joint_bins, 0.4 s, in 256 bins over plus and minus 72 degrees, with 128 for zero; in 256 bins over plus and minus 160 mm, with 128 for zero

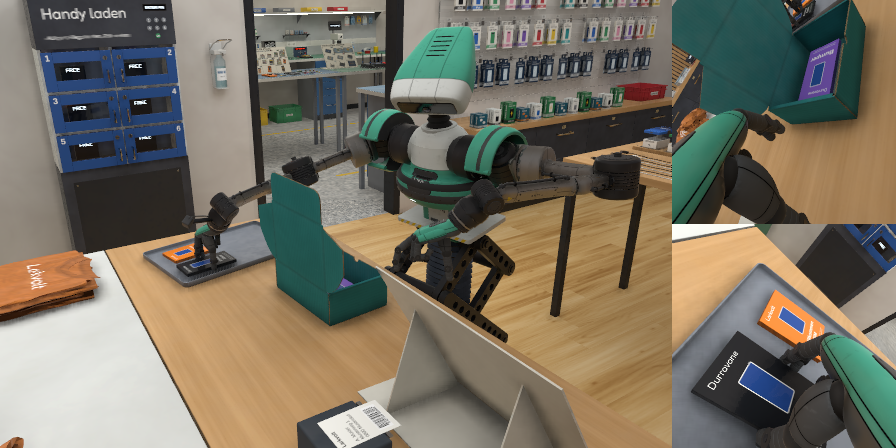R joints 77 29 -64 52 29 -102 107, 640 -368 26, 1 -3 -100, -4 -100 3, 74, tips 16 4 125, 23 94 127, 6 93 125, -10 40 62, -21 39 56. L joints 61 98 -52 125 113 -47 -39, 431 278 150, 18 -3 -98, -53 84 -12, 96, tips 15 12 123, 23 -106 124, 6 -106 125, -10 -40 66, -21 -39 60. Torso joints 222. Base. Camera 1337 1035 706, -61 -71 -35, -76 65 -2

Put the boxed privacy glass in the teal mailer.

134 130 131 133 128 119 123 158 127 128 128 128 128 128 128 128 128 128 128 126 128 128 127 128 127 128 128 127 128 128 255 128 128 128 128 128 128 128 128 128 128 128 128 128 128 128 128 128 128 128
